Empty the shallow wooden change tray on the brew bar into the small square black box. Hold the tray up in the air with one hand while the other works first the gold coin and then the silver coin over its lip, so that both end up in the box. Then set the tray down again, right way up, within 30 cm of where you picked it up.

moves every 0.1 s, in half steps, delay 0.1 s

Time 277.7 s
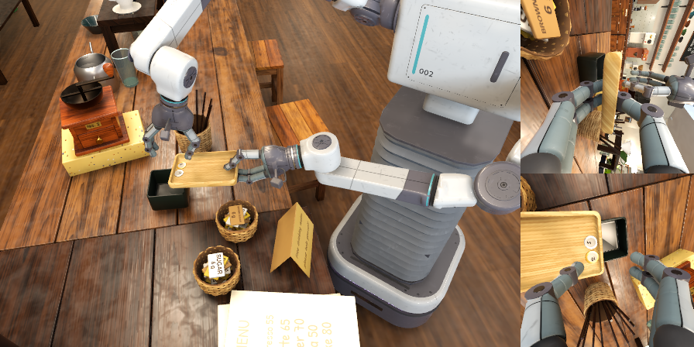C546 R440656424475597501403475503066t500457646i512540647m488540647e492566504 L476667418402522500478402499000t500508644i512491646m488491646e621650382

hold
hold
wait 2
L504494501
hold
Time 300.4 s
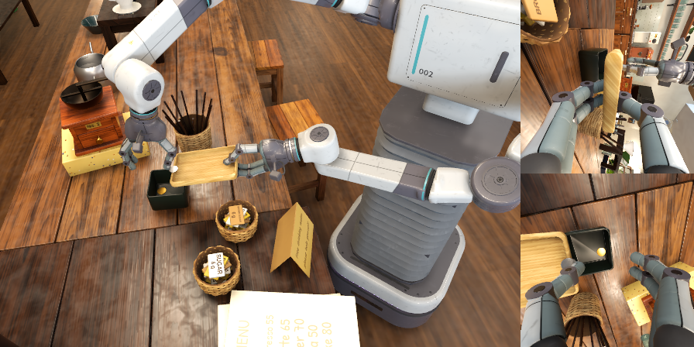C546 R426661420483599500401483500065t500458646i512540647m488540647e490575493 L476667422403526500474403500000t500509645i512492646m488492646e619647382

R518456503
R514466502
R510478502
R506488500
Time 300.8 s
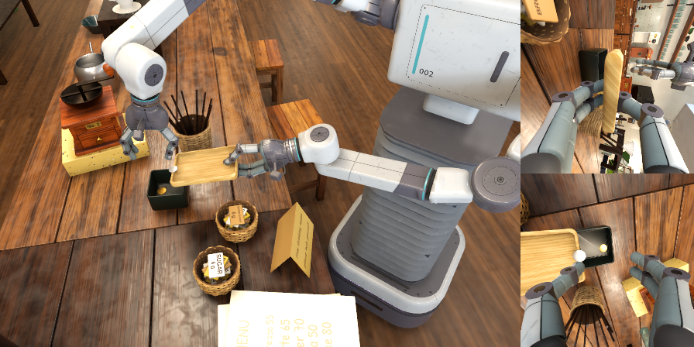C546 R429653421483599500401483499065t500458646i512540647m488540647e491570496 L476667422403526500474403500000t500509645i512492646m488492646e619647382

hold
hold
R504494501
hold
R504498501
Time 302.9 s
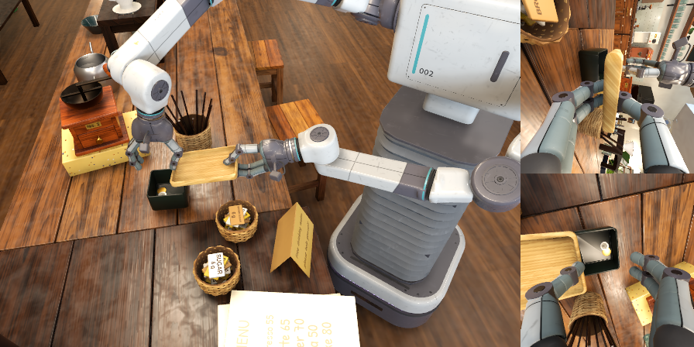C546 R430662420483599500401483500065t500458646i512540647m488540647e490574495 L476667422403526500474403500000t500509645i512492646m488492646e619647382

R502466501
R502462501
R504464501
R504470501
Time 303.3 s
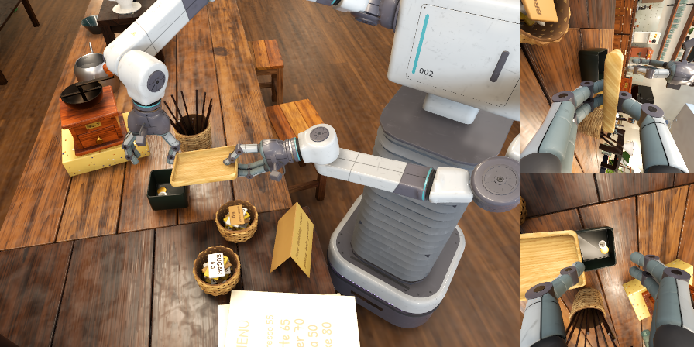C546 R429656420483599500401483500065t500458646i512540647m488540647e490572496 L476667422403526500474403500000t500509645i512492646m488492646e619647382

R504480501
hold
hold
hold
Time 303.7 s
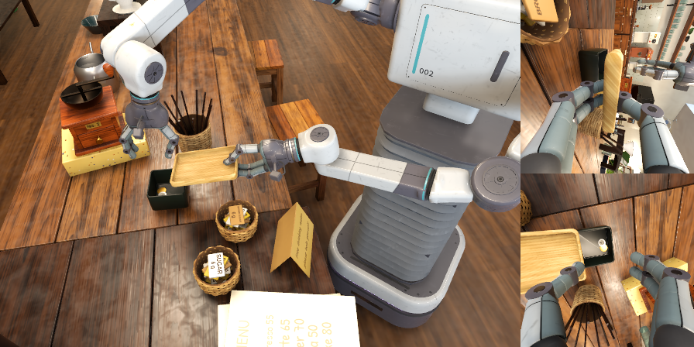C546 R429652420483599500401483500065t500458646i512540647m488540647e491570496 L476667422403526500474403500000t500509645i512492646m488492646e619647382

R506488500 L514496502
R510478502 L529496503
R516466502 L545498507499498502500
R520456504 L559500515500496504500
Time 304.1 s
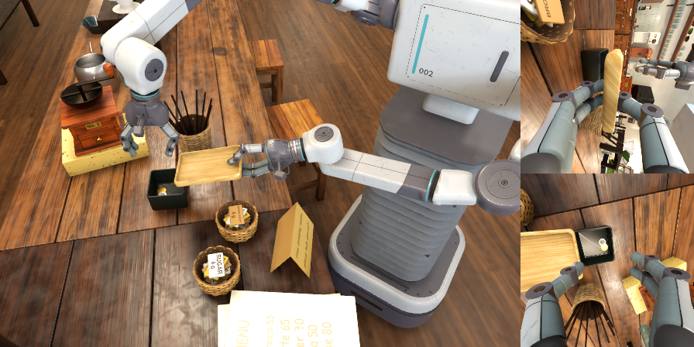C546 R430650420483599500401483500065t500458646i512540647m488540647e491569497 L480667422403526500474403500000t500509645i512492646m488492646e621647380

R526450506 L569504528500496504500
R530446510 L573510538500496504500
R535448514 L567514547498496506500
R536450517 L564520554498496506500
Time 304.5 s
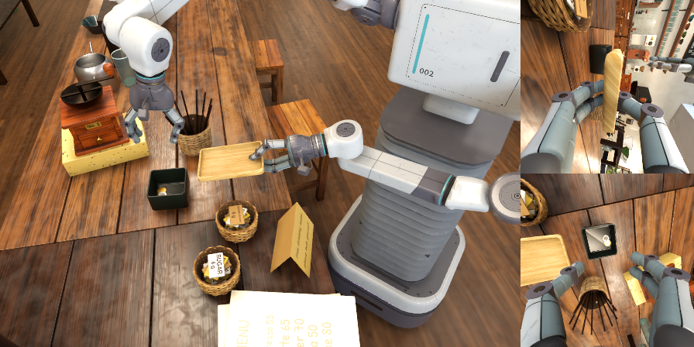C546 R435640422483599499401483499065t500458646i512540647m488540647e493565501 L494669429403523497477403499000t500509645i512492646m488492646e629653378

R536458519 L559522558500496506500
R533464520 L554528558500496504500
R527472518 L548534558499496504500
R523480513 L543540558500496504500
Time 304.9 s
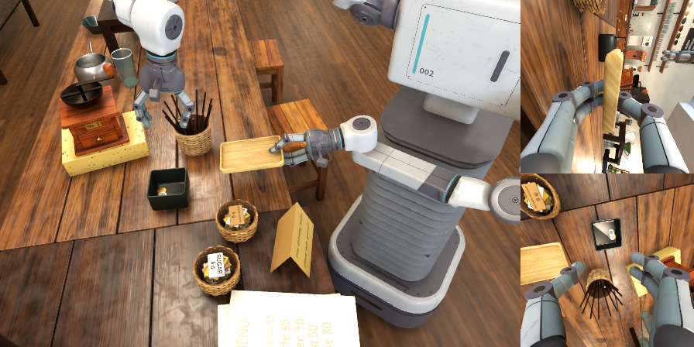C546 R442632426483599499401483500065t500458646i512540647m488540647e495561508 L506675441402520494480402499000t500509645i512492646m488492646e636661383

R514486508 L538550556500496504500
R509492506 L529554546499496504500
L522554537499496504500
R504496501 L514546523500498504500
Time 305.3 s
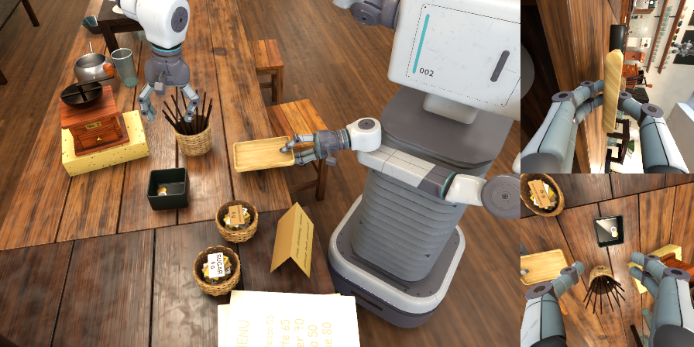C546 R444630427483599500401483500065t500458646i512540647m488540647e496561511 L513687452402517490483402499000t500509645i512492646m488492646e639668392

L508536512501498503500
L505528504499498502500
L504516501
L504508501
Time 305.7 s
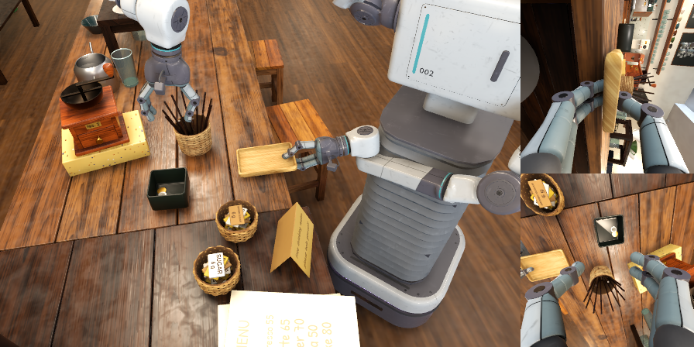C546 R444630427483599500401483500065t500458646i512540647m488540647e496561511 L515694454402515489485401499000t500509645i512492646m488492646e639670396

hold
hold
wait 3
L501498498
hold
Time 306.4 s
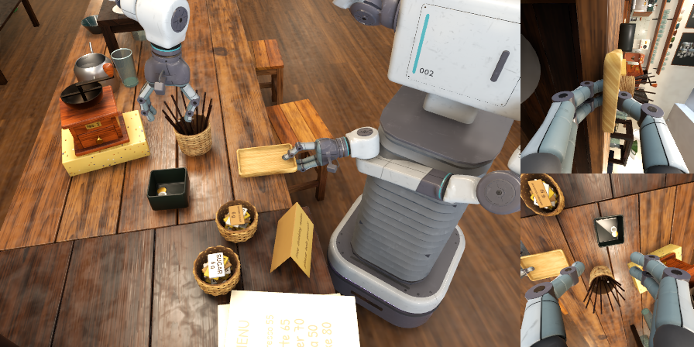C546 R444630427483599500401483500065t500458646i512540647m488540647e496561511 L515695454402515489485401499000t500509645i512492646m488492646e639670397

hold
hold
Le486492492
Le471480480
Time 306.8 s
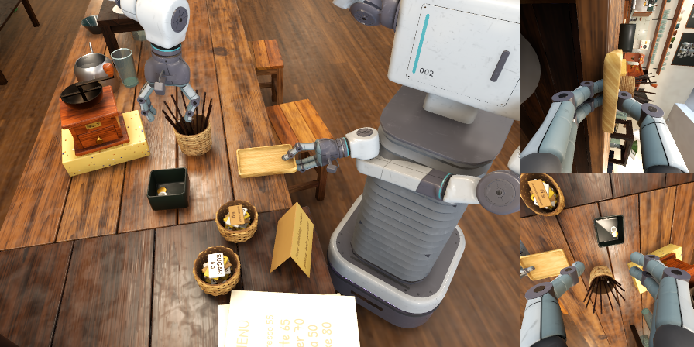C546 R444630427483599500401483500065t500458646i512540647m488540647e496561511 L515696454402515489485401499000t500509645i512492646m488492646e639670397

Le464470477
Le461466478
Lt500482491i500517491m500518491e461464480
Lt500492496i500508496m500508496e473476487
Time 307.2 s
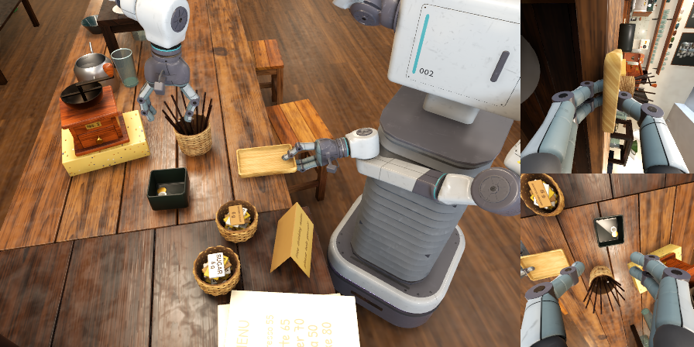C546 R444630427483599500401483500065t500458646i512540647m488540647e496561511 L515695454402515489485401499000t500509645i512492646m488492646e633664392

L502494501t500501500i500499500m500499500
L502494501
L502492501t500502500i500499500m500499500
Lt500502500i500499500m500499500
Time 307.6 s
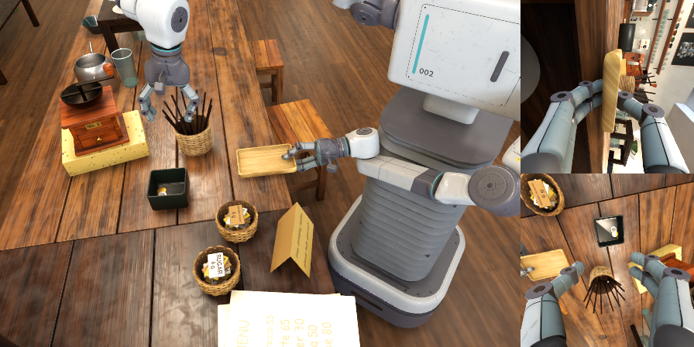C546 R444630427483599500401483500065t500458646i512540647m488540647e496561511 L515695454402515489485401499004t500511645i512490646m488490646e629661390

L503494499t500504500i500497500m500497500
L503492499t500510500i500489499m500490499
Lt500515500i500485500m500485500
L508494501t500518500i500482500m500483500
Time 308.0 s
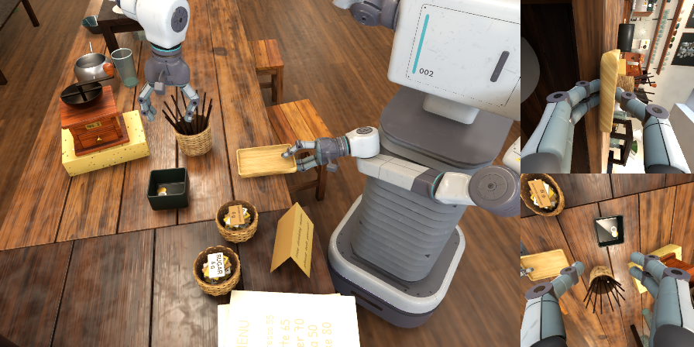C546 R444630427483599500401483500065t500458646i512540647m488540647e496561512 L514694454402515489485401499017t500518645i512484646m488484646e629661390

L516494502t500518500i500481500m500480500
L530494506t500513500i500486500
L543496506m500491500
L553490506
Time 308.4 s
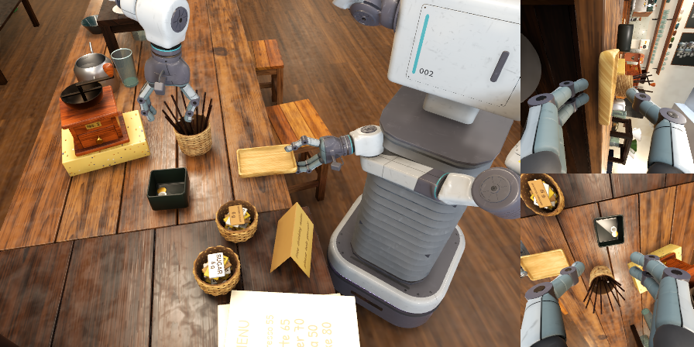C546 R444630427483599500401483500065t500458646i512540647m488540647e496561512 L519694455402516489485401499056t500537645i512464646m488464646e631662389

L558478506e516496476
L555462507e516496476
L549446507e521502480
L539442505e517502485
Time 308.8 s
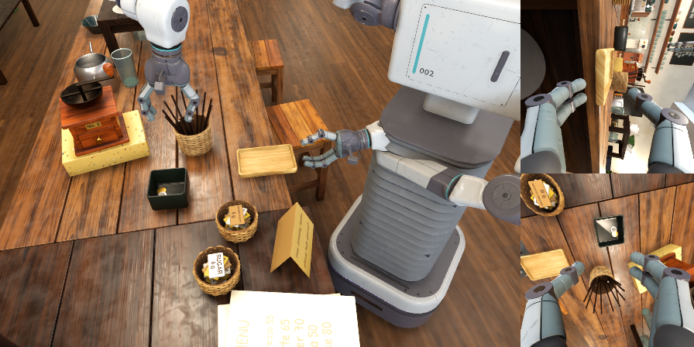C546 R444630427483599500401483500065t500458646i512540647m488540647e496561512 L530688456402516489484401499059t500539645i512462646m488462646e636662384

L527444502e507496488
L516456502e499494491
L508472501
L504484501
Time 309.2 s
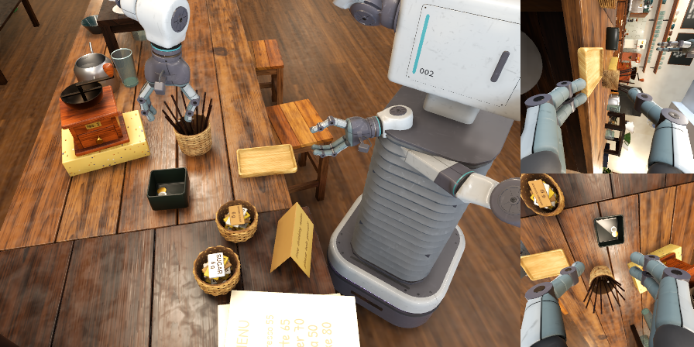C546 R444630427483599500401483500065t500458646i512540647m488540647e496561511 L535678457402516489484401499059t500539645i512462646m488462646e638662381

L504492501
hold
hold
hold
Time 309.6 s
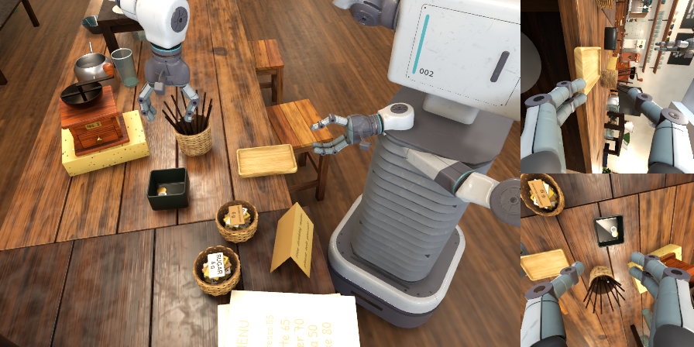C546 R444630427483599500401483500065t500458646i512540647m488540647e496561511 L535677457402515489485401499059t500539645i512462646m488462646e638662381

hold
hold
hold
hold
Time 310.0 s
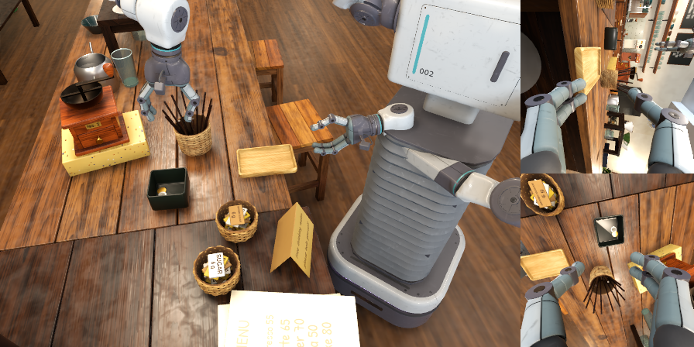C546 R444630427483599500401483500065t500458646i512540647m488540647e496561511 L535677457402515489485401499059t500539645i512462646m488462646e638662381

hold
hold
hold
hold
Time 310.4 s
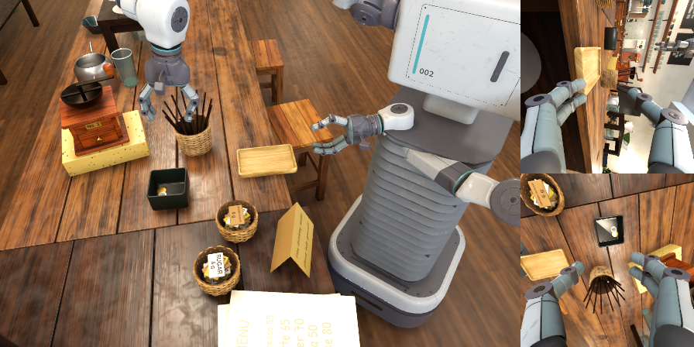C546 R444630427483599500401483500065t500458646i512540647m488540647e496561511 L535677457402515489485401499059t500539645i512462646m488462646e638662381

done
